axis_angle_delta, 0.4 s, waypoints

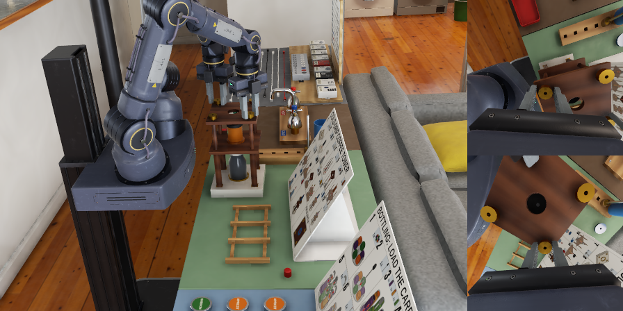R 367 30 287, 0 0 -100, 80 60 0, 27. L 254 149 285, 0 0 -100, 92 -39 0, 35. Base. Camera 474 -1479 933, -10 88 -46, 99 7 -7

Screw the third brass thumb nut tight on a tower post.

right position: -0.1 0.1 -0.1; rotation: 0.00 0.00 -1.00 34.5; gripper: 1.8
left position: 0.0 0.0 0.0; rotation: 0.00 0.00 -1.00 34.9; gripper: 1.8
base: 0.0 0.0 0.0
